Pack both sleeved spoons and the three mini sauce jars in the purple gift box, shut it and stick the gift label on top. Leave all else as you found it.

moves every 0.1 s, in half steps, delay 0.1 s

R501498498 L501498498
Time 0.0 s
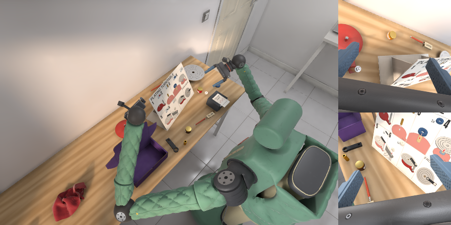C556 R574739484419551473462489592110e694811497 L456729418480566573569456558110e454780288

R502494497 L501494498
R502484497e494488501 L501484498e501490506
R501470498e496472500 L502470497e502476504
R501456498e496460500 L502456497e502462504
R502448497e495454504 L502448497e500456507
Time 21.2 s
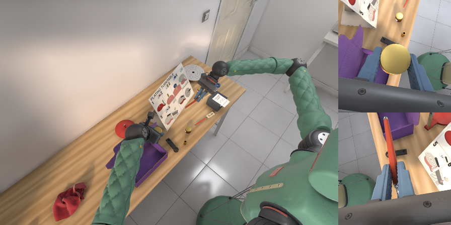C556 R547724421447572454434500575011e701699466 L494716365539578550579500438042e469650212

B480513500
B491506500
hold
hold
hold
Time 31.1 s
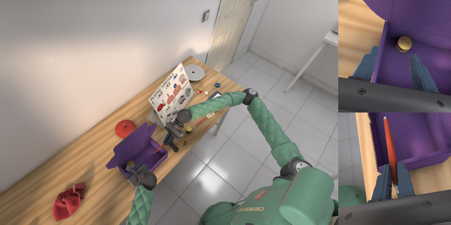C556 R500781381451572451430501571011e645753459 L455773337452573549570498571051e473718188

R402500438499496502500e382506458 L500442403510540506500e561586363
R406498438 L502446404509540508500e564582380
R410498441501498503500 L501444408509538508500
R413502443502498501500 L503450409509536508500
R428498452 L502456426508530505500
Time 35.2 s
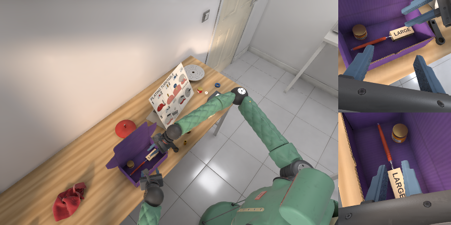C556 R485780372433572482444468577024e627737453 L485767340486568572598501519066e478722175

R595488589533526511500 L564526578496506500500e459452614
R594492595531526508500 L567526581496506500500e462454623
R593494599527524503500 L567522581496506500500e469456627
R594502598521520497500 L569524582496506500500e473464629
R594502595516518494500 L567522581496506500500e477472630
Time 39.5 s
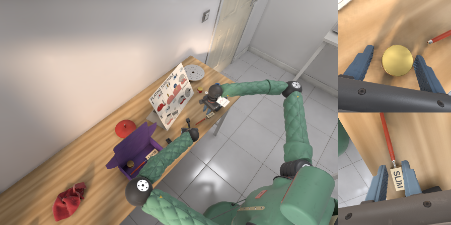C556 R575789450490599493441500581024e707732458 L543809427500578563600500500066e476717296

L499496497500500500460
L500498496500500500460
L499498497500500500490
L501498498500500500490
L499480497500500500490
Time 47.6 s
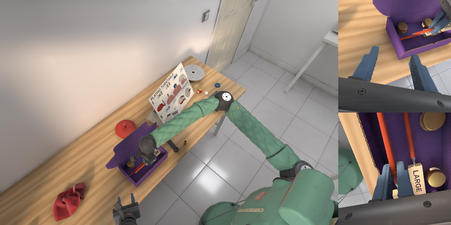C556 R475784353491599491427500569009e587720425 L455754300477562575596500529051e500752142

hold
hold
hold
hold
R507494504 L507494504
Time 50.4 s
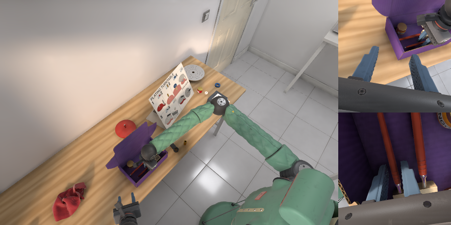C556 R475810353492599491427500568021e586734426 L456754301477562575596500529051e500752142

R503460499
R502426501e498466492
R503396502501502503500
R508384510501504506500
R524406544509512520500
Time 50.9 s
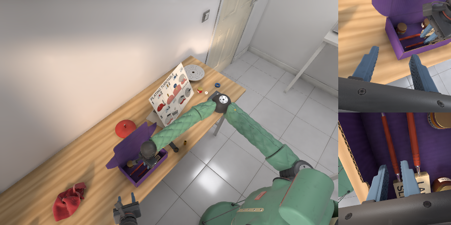C556 R475797353491599491427499568021e587727426 L456754301477562575596500529051e500752142

R542442583518520535500
R555468608518526542500
R558476610514528545500
R562480612512530545500e614490563
R561482605508530540500e610500555
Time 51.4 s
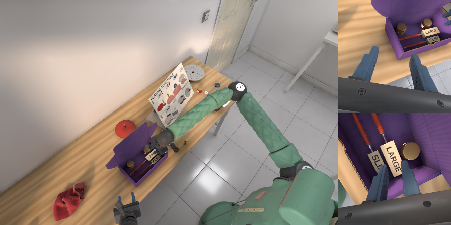C556 R485782375462592508445471579021e611715440 L456754301477562575596500529051e500752142

R565486607503534540500
R566488608498534537500
R569492608496532533500e609544545
R571496611493534529500e607548540
R572500607493534526500e603548532
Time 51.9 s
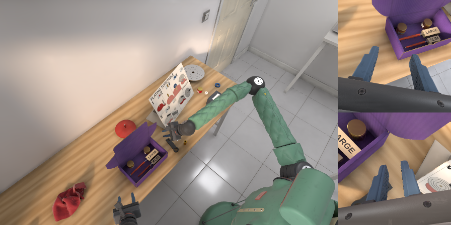C556 R503779406436573525487457589021e649722457 L456754301477562575596500529051e500752142

R570500606491532525500e598550524
R572502607491532522500e603546520
R574502608490530520500e599540513
R573506605490528515500e590540507
R571506604491528514500e585536504
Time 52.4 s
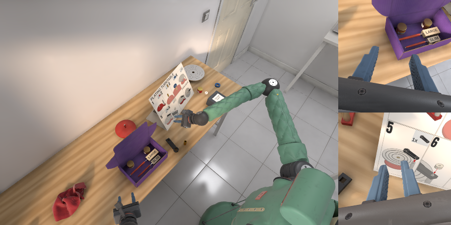C556 R522780434432562539521466592021e678733462 L456754301477562575596500529051e500752142

R573508605491528514500e581530499
R575508606490526512500e583528496 L503498499
R574508604489524510500e580528494
R574508604490524508500e572520491
R577512606490524505500e569516489
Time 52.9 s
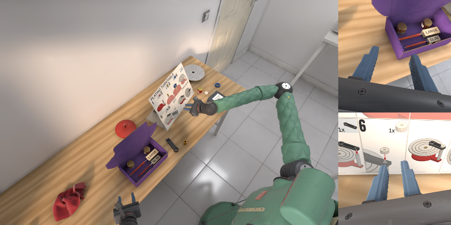C556 R540783462436559549546478586021e701739460 L456754301477562575596500529051e500752141

R579512604488522504500e562516487
R578512601486520503500e561512486
R579512600485520502500e556510486
R580514598484518499500e549508486
R583514597482518495500e539502487
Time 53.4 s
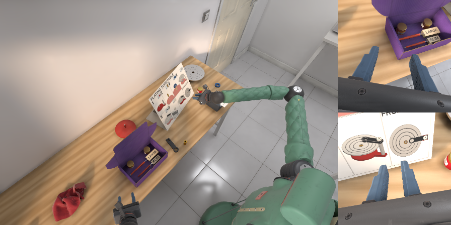C556 R560787489444564553562490578021e719742456 L456754301477562575596500529051e500752141

R583516593480518494500
R577516584478518493500
R563512568481514493500
R551508551485510493500
R529502525492504495500
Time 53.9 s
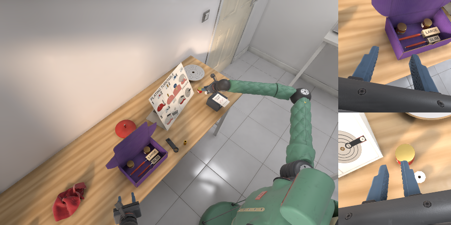C556 R579791511455576547572500569021e726743453 L456754301477562575596500529051e500753142

hold
hold
hold
hold
hold
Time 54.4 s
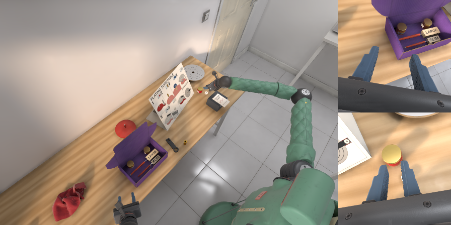C556 R581792513457578546573500569021e727743453 L456754301477562575596500529051e500753142

R499498497
hold
R499498497
hold
R501498498
hold
R501498498500500500540
R501498498500500500540
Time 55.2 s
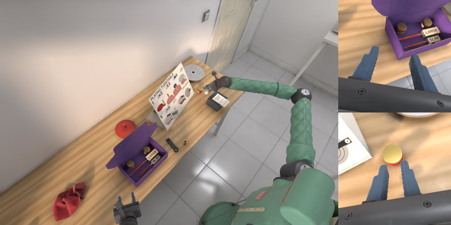C556 R581792513457578546573500569021e726743453 L456754301477562575596500529051e500753142

R503496499500500500540
R503496499500500500537
hold
hold
R495510504
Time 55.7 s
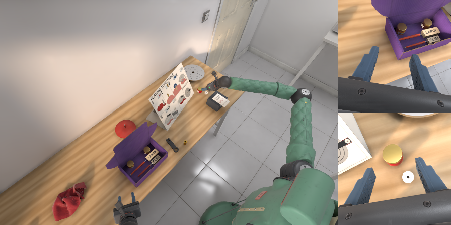C556 R581792513457578546573500569066e726743453 L456754301477562575596500529051e500753142

R481534514
R471554524
R467562529
R472554530
R480540525
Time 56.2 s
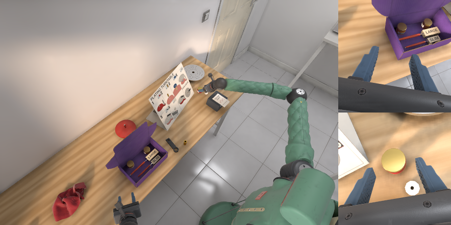C556 R574803519457578545573500569066e718746457 L456754301477562575596500529051e500753142

R486524515e468506510
Re477498507
R500498500
hold
hold
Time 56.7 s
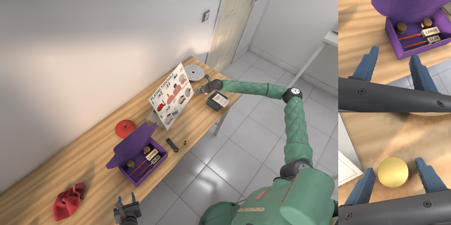C556 R572808521457578546573500569066e715747457 L456754301477562575596500529051e500753142

R503498499500500500460
R503498499500500500460
R503498499500500500460
R501498498502500501460
R501498498502500501490
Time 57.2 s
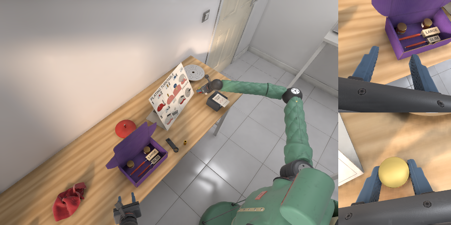C556 R572808521457578546573500569042e715747457 L456754301477562575596500529051e500753142

R501498498500500500490
R503482499500500500490
R503448499
R495420485
R480414457
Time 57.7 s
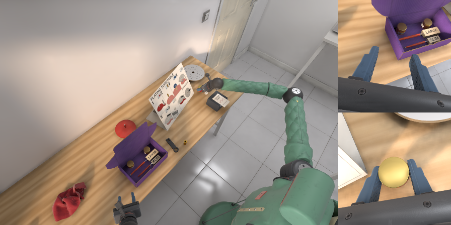C556 R571800520457578546573500569042e716745457 L456754301477562575596500529051e500753142

R464428430e475474506
R450452407e464476508
R441468394500498500500e458484511
R439478390e449492513
R439480390e442486513
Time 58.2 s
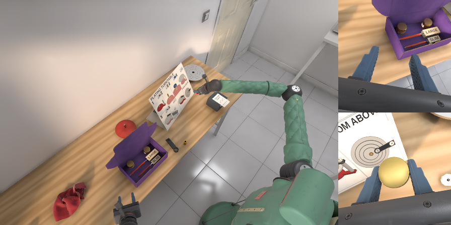C556 R560788500457577546572499569042e711740458 L456754301477562575596500529051e500753142

R437482389499498502500e433486512
R435480390e426486512
R437484394e420484511
R435484390500498500500e411486510
R435486393e406484507
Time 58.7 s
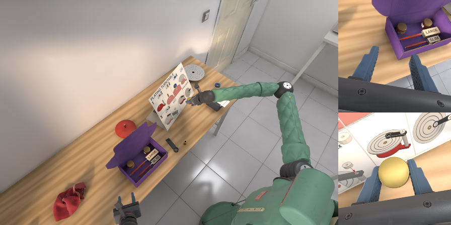C556 R541784468456577545572500570042e691735461 L456754301477562575596500529051e500753142

R434486392e402484505
R436486396500498500500e400488501
R433486396e393486496
R433488396e391486493
R431486392500498500500e381488486
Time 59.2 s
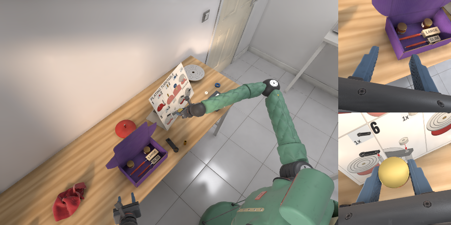C556 R525781443455577545571500571042e671731461 L456754301477562575596500529051e500753142

R430486394e381488482
R430488397499498502500e383488476
R430488397499498502500e382490470
R429490396e382490466
R429492398500498500500e382490458
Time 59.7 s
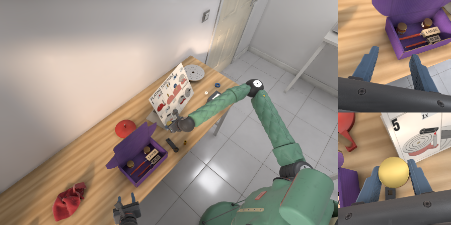C556 R506779414455577544570500572042e642727456 L456754301477562575596500529051e500753142

R428494400e382498454
R427496399e381502448
R428498400499498502500e385500442
R425502398
R424504402500498500500
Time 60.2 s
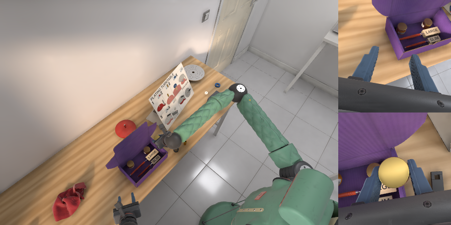C556 R484779385454578543569500572042e607724440 L456754301477562575596500529051e500753142

R425510405500498500500
R433512415e405512430
R447512434
R467506455
R485502479
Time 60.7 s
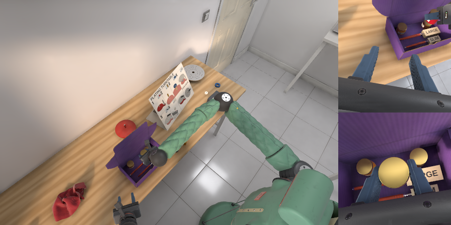C556 R468783366455578543569500573042e589726427 L456754301477562575596500529051e500753142

hold
hold
hold
hold
hold
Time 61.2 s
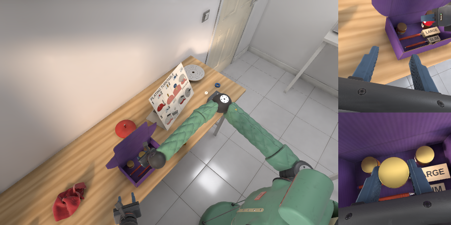C556 R467783364454578543568500573042e586727425 L456754301477562575596500529051e500753142

R503496502
hold
hold
R504496500
hold
R502498501
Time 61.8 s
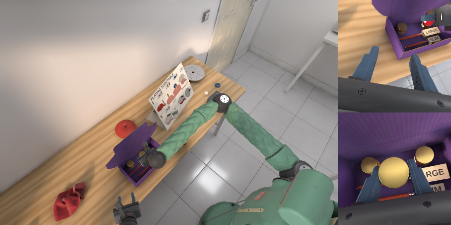C556 R467783365454578543568500573042e587727425 L456754301477562575596500529051e500753142

R492520509
R483548520
R477564526
R474568526
R478566524
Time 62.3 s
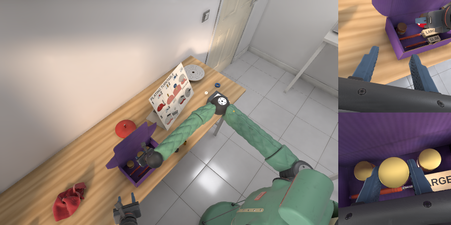C556 R462795370454578543568500573042e585734425 L456754301477562575596500529051e500753142

R484560518e483538489
R491548511
R498536503
R503518499
hold
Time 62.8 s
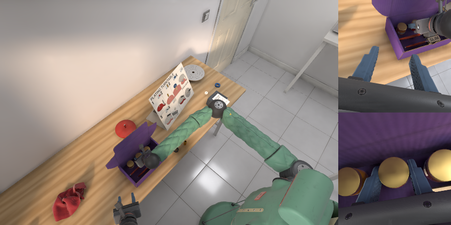C556 R459808372454578543568500573042e583740425 L456754301477562575596500529051e500753142

hold
R503498499500500500510 L484498521499516502478
R503492499500500500509 L465498544497532501500
R508460495 L449500562497544501500
R517422487 L442502570497552501500
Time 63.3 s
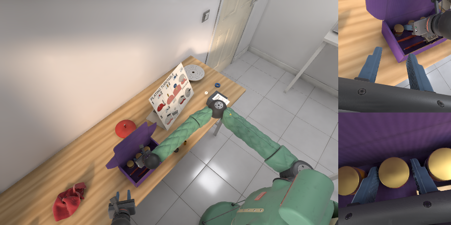C556 R459805372454578543568500573052e584740425 L449754309492563577600500510029e493744149

R533392471 L438500572497556501500
R543386466500496500500e510442499 L439498570496556502500e429422616
R536384485503480502500e529440514 L439498570496556502500e428428632
R524392515507464504500e551452532 L440498569496554502500e433444640
R521394530508452505500e568462546 L440500569496554502500e434462652
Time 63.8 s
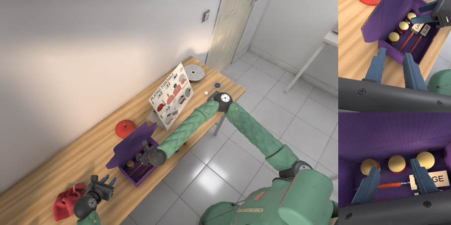C556 R466780367449576540561499579051e589726427 L433755325527565571594500465029e479729171

R523396531510444506500e575470550 L442500565499552502500e442474655
R527394522511440505500e575472545 L454500551499542502500
R529388514511438502500e573472539 L466498535499532502500
R529386507512440500500e563476531 L483496515499516502500
R528382508510440499500e555482525
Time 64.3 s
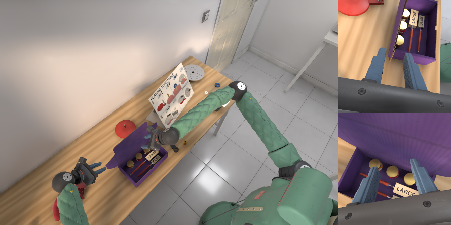C556 R472753373432572515514492599051e609715439 L420756339551566555573500432029e467721203

R520390510509440496500
R512400515508440495500
R502420527505440492500
R494444539503442488500
R487472551501442484500
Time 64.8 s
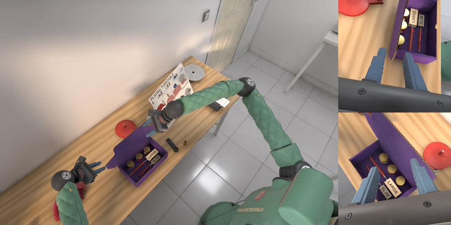C556 R475728378436575484461486591051e621712444 L420756339551567554573500432029e466721205

R481498557497446482500
R480518554496454483500
R487524544496466488500
R494516525497482493500 L506494499
hold
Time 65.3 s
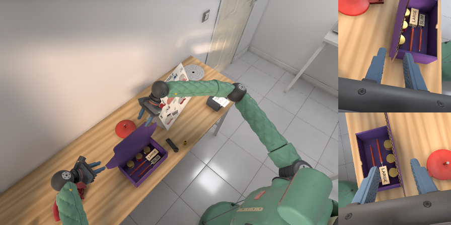C556 R470730391458582460427496569051e612722442 L419756339551567554573500432029e467721205

hold
R506496499
hold
hold
L502498501
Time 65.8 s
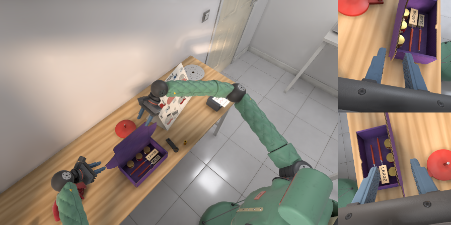C556 R470730391459582460427496568051e611723442 L419756339551567555573500432029e467721205

R502498501 L501498498
hold
L503496499
hold
hold
R491524487500500500478
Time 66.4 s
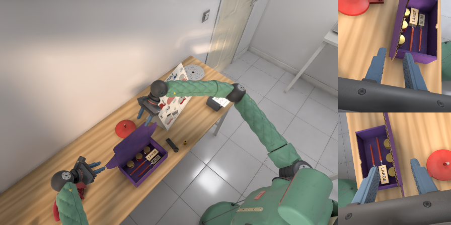C556 R470730391459582460427496568051e611723442 L419756339551567554573500432029e467721205

R480548476
R473560471
R474554474500502500500
R481544478
R486534481
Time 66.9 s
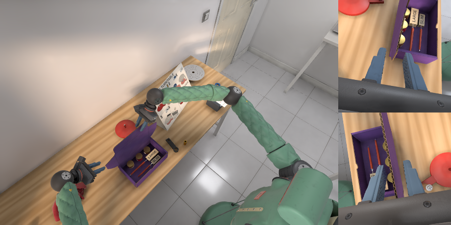C556 R464742386459582460427497568029e606728440 L419757339551567554573500432029e467721205

R495514490
R500504496
hold
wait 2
R503496499
hold
